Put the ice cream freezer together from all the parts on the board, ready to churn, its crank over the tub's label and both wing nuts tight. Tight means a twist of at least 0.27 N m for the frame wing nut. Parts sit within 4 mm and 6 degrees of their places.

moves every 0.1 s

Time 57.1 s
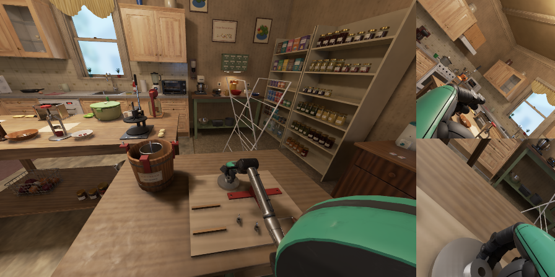C526 R533633396498599510475490596027t515524624i524567625m506564625r490540559l479540554e549608288 L368532290496491600596526506096t515512623i521394624m504394625r487393622l472396602e433612213 E464523

R497490500r500501497l500500498
R497477500
R495465502501500500500
R493460504502500501500t503528491r499501499l500501499
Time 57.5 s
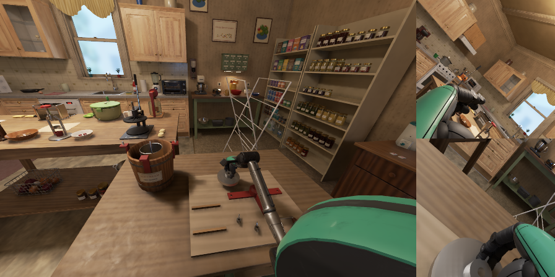C526 R532622397497599511476489596027t515524624i524567625m506563625r491541557l479540552e550607290 L368531290496491600596526506096t515512623i521394624m504394625r487393622l472396602e432612213 E464523

R489455508504500501500
R484451511506500501500
R482448513507501502500r500502499l500501499
R482448513506501502500
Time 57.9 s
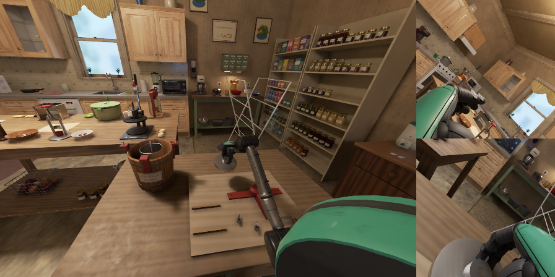C526 R527601401495598519477480595027t515524624i524567625m506563625r490543556l478541551e548603298 L368532290496491600596526506096t515512623i521394624m504394625r487393622l472396602e433612213 E464523

R482447513506501502500
R482447513507501502500e495484522
R481448513507501502500
R480450513507501502500
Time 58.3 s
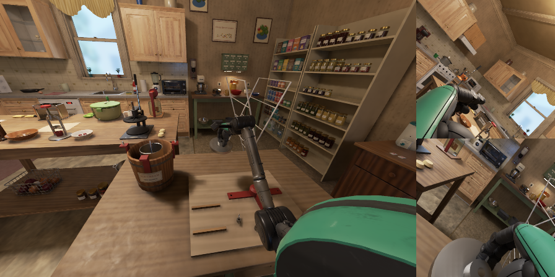C526 R520579407493595529479470593027t515524624i524566625m506563625r490543556l478542551e543596308 L368531290496491600596526506096t515512623i521394624m504394625r487393622l472396602e433612213 E464523

R480456514505501502500
R480466515
R480481516498500500500
R481495515496500499500
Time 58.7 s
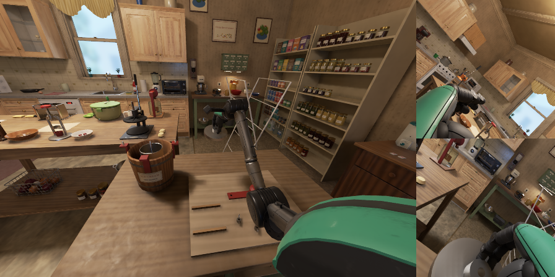C526 R513567413492595530480469593027t515524624i524566625m506563625r490543556l478542551e538586317 L368531290496491600596526506096t515512623i521394624m504394625r487393622l472396602e433612213 E464523

R487502509
R494502504499500500500
hold
R498501500
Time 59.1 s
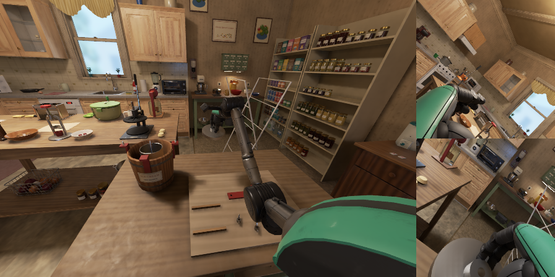C526 R511567415492596528480471593027t515524624i524566625m506563625r490543556l478542551e536583319 L368531290496491600596526506096t515512623i521394624m504394625r487393622l472396602e432612213 E464523

hold
hold
R497502501
R497503501
hold
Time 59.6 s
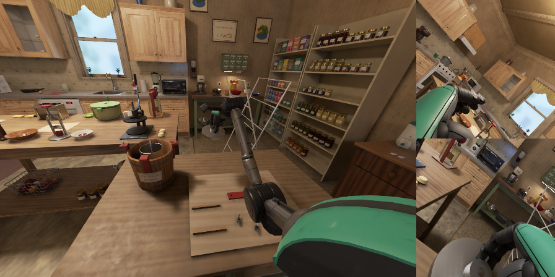C526 R511567415492596528480471593027t515524624i524566625m506563625r490543556l478542551e536584319 L368531290496491600596526506096t515512623i521394624m504394625r487393622l472396602e433612213 E464523

R497502501
hold
hold
B501502500
B505509500
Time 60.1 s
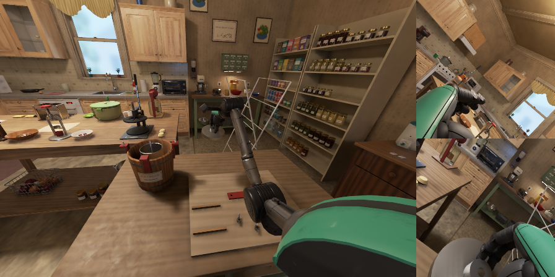C526 R511567415492596528480471593027t515524624i524566625m506563625r490543556l478542551e536584319 L368531290496491600596526506096t515512623i521394624m504394625r487393622l472396602e432612213 E464523

B510520500
B516531500
B521540500
B525547500
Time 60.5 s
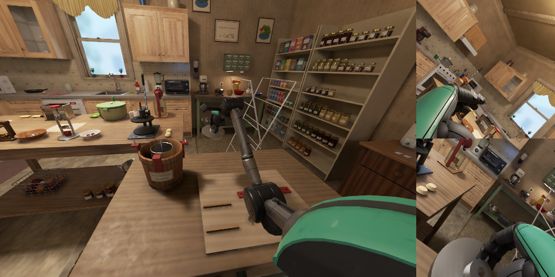C526 R511567415492596528480471593027t515524624i524566625m506563625r490543556l478542551e538584319 L368531290496491600596526506096t515512623i521394624m504394625r487393622l472396602e435612214 E464523

B528554501
Rt504529490m500488495 B531558501
B532561500
B532561500
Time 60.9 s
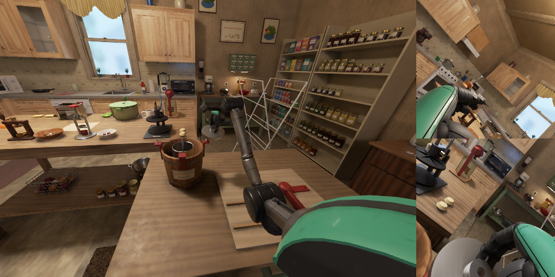C526 R511567415492596528480471593026t515524624i524567625m507564625r490543556l478542551e539584319 L368531290496491600596526506096t515512623i521394624m504394625r487393622l472396602e436612214 E464523

B532560500
B530556500
L506502501 B530553501
B529552506
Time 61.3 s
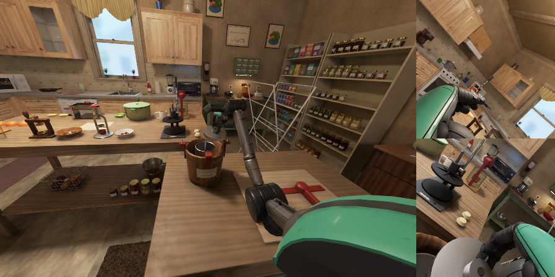C525 R515567418493595529479470593026t516524624i524567625m507564625r490543556l478542551e546586325 L373533293496490599596526507096t515512623i521394624m504394625r487393622l472396602e444613221 E464522

B522537501
L503503513499500500500 B515521503
B508503508
L499500502
